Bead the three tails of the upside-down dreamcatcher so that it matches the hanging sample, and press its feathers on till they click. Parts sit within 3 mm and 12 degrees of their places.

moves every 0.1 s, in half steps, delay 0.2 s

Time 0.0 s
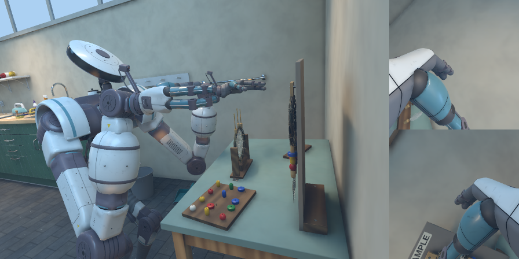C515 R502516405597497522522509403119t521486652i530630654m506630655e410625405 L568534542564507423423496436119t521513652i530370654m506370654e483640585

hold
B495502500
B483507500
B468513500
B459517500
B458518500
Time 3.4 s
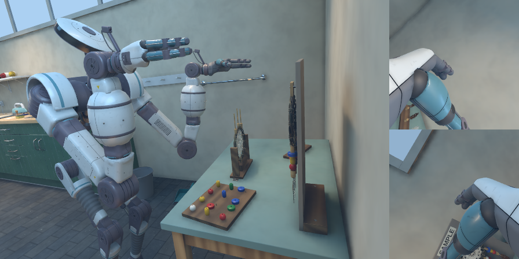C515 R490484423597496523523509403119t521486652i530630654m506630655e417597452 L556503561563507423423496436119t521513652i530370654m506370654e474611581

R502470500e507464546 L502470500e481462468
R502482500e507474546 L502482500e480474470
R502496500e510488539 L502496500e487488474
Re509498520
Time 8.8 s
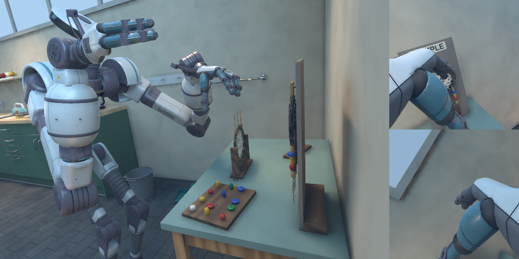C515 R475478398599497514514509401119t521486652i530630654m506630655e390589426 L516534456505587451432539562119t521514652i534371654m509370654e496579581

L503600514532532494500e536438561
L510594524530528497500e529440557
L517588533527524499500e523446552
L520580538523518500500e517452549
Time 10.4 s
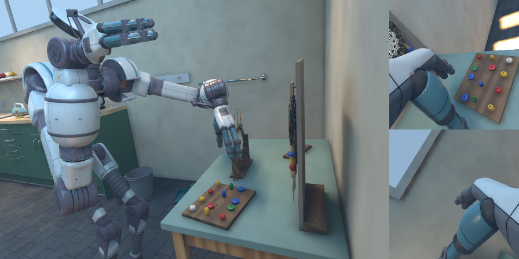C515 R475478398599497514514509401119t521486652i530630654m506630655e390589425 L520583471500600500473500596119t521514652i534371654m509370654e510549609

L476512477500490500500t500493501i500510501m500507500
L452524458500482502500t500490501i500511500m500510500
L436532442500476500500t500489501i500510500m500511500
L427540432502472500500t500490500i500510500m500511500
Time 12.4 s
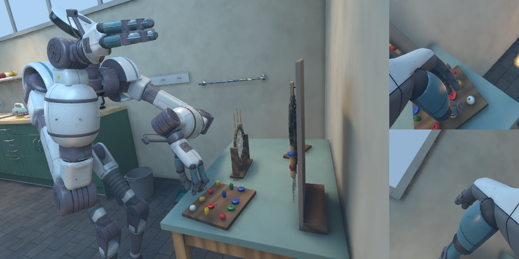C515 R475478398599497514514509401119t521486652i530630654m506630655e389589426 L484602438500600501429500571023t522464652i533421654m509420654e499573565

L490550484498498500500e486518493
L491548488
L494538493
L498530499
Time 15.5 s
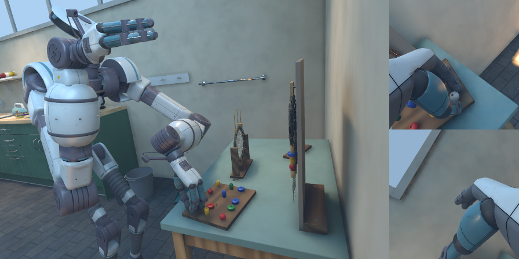C515 R475478398599497514514509401119t521486652i530630654m506630655e390589426 L481617434500600500429500570018t521464654i533426655m509425655e494579564

Lt501497499i500500499m500502499
Lt501493498i499503498m500505498
Lt501490497i499506498m500507497
Lt501488496i499507498m500507497
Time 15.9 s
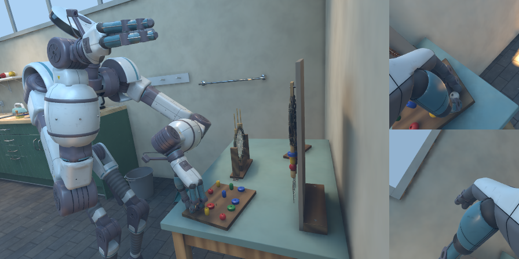C515 R475478398599497514514509401119t521486652i530630654m506630655e390589426 L481617434500600500429500570013t521459654i534427654m509425655e494579564

L500502500
Li499505499
Lt501489497
hold
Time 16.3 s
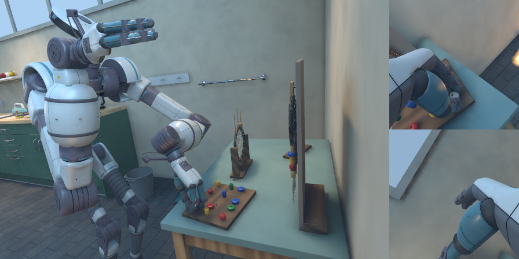C515 R475478398599497514514509401119t521486652i530630654m506630655e390589426 L481617434500600500429500570010t521458653i534429654m509427654e494579564

L500496500
L500482500
L502466501
L503452505
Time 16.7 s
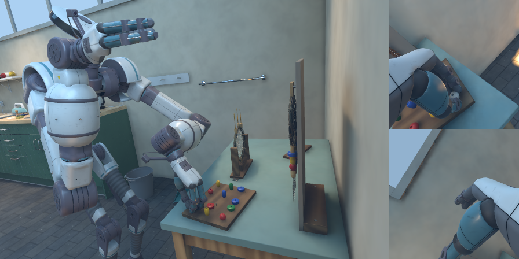C515 R475478398599497514514509401119t521486652i530630654m506630655e390589426 L481617434500600500429500570010t522458653i534429655m509427654e494579564

L508444516
L517442535500498500500e524474521
L528442553500494500500e528472538
L536442567502492500500e528472553
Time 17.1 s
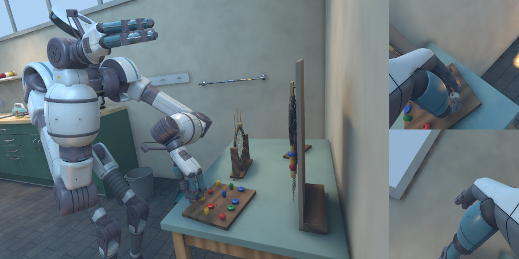C515 R475478398599497514514509401119t521486652i530630654m506630655e390589426 L482607437500600500429500570010t522458653i534429655m509427654e496577564

L541438574502492501500e525470560
L542436578500492502500e526468563
L542436578500492500500e525466566
L540436578502492500500e522466564
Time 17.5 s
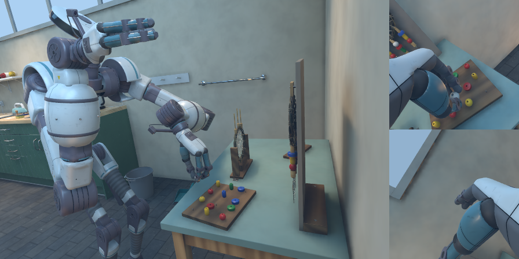C515 R475478398599497514514509401119t521486652i530630654m506630655e389589426 L490594451500600500425500566010t522458653i534429655m509427654e502571575

L542434578502492500500e521462565
L540438578502492501500e519462567
L542436578502492501500
L542436578502492500500
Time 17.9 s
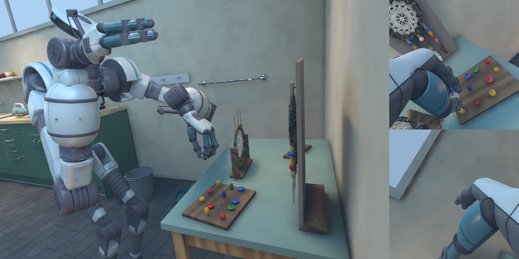C515 R475478398599497514514509401119t521486652i530630654m506630655e389589426 L499581467500600499422501562010t522458653i534429655m509427654e506564589

L542436578500492500500
L541436580500492500500
L540436578502492501500t500489497i499506498e507450570
L542436578502492501500
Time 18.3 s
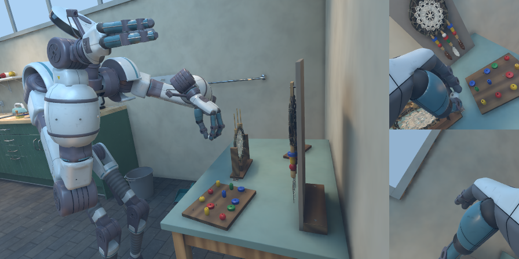C515 R475478398599497514514509401119t521486652i530630654m506630655e389589426 L507567483500600499418500558010t522458653i534429655m509427654e509556603

L542436576502492500500
L542438578500492500500
L544440577500492500500
L551446578502490500500
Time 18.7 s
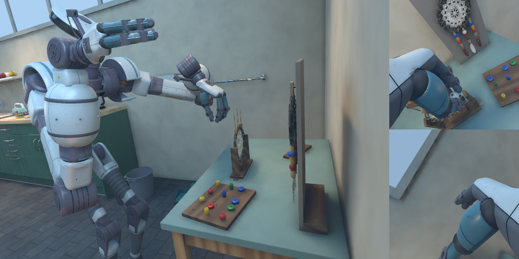C515 R475478398599497514514509401119t521486652i530630654m506630655e389589426 L516554500500600500415500553010t521458653i534429654m509427654e509546618

L560454576502490500500e485454570
L572466573500490502500e480456569
L581478566500492502500
L585494559500494500500
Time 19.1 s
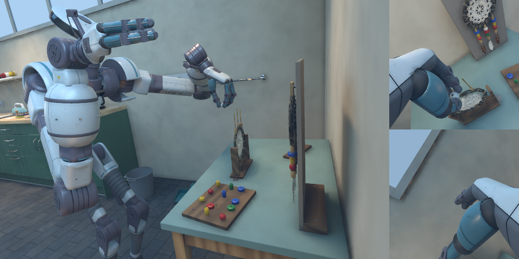C515 R475478398599497514514509401119t521486652i530630654m506630655e389589426 L527543516500600500412500547010t521458653i534429654m509427654e507537633

L581504550500494498500
L562508534
L540506519500496500500
L518504506
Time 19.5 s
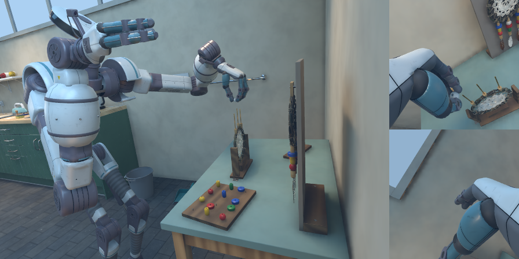C515 R475478398599497514514509401119t521486652i530630654m506630655e390589426 L544542528499600500410500543010t521458653i534429654m509427654e502531644

hold
L498500500501500498500
hold
hold
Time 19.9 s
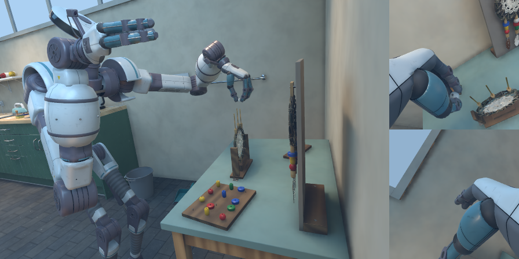C515 R475478398599497514514509401119t521486652i530630654m506630655e390589426 L548543529499600500409499542010t521458653i534429654m509427654e501531646

L495500487
L489500472500502500500
L480502453
L473504443500502500500
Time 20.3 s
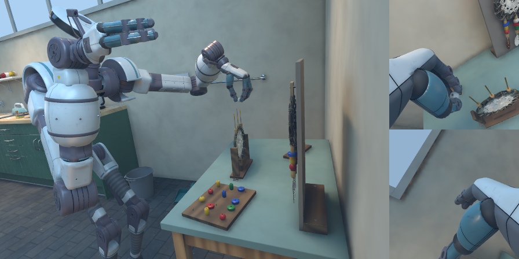C515 R475478398599497514514509401119t521486652i530630654m506630655e390589426 L546543527500600500409500542010t521458653i534429654m509427654e502532643

L476506446e521514453
L485504465
L492502484
hold
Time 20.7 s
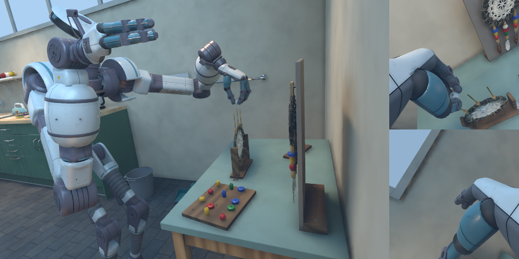C515 R475478397599497514514509401119t521486652i530630654m506630655e390589426 L542543517500600500410500543010t521458653i534429654m509427654e506535635

hold
hold
hold
L497502497t500490498
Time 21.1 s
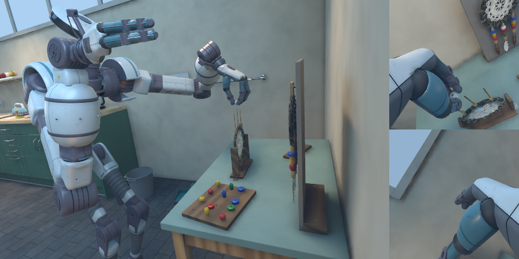C515 R475478398599497514514509401119t521486652i530630654m506630655e390589426 L542544516500600500410500543010t521458653i534429654m509427654e507536633

L496502493
L493504489
L495504489
L495504489
L496504491
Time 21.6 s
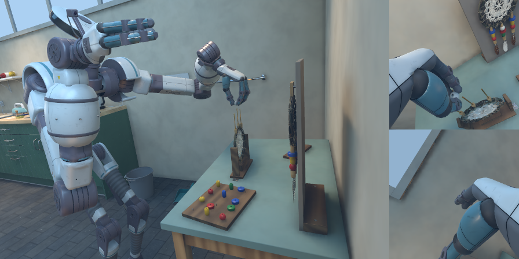C515 R475478398599497514514509401119t521486652i530630654m506630655e390589426 L541544515500600500410500543010t521459653i534430654m509427654e507536632

L494504493
L497506495
L501506498
L504508499
